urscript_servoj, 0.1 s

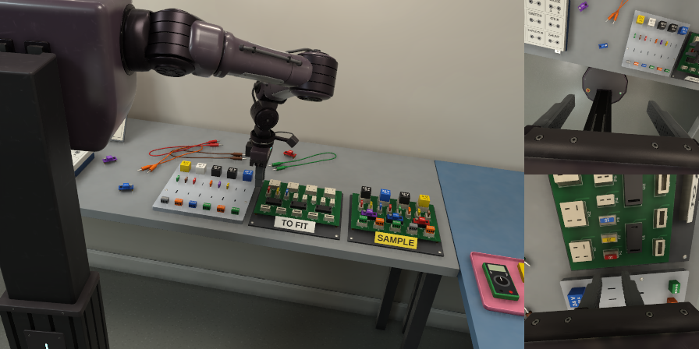R joints 51 68 -80 89 -63 -14 25, 414 -396 50, 0 0 -100, -99 13 0, 29. L joints 153 4 -112 119 -41 47 -147, 304 -52 415, 0 0 -100, 0 -100 0, 110. Torso joints 876. Base. Camera -820 -421 824, 85 1 -52, 5 -100 6
servoj([0.8886, 1.1792, -1.3907, 1.5559, -1.1008, -0.2395, 0.4280]) # right
rq_move(188) # right
servoj([2.6734, 0.0782, -1.9538, 2.0699, -0.7114, 0.8195, -2.5619]) # left
rq_move(0) # left
set_torso([0.876])
set_base([0.000, 0.000, 0.0000])

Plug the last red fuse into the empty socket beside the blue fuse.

servoj([0.8951, 1.0803, -1.3792, 1.5898, -1.1502, -0.3086, 0.5440]) # right
servoj([2.6734, 0.0767, -1.9522, 2.0691, -0.7115, 0.8198, -2.5603]) # left
set_base([0.000, 0.000, -0.0002])
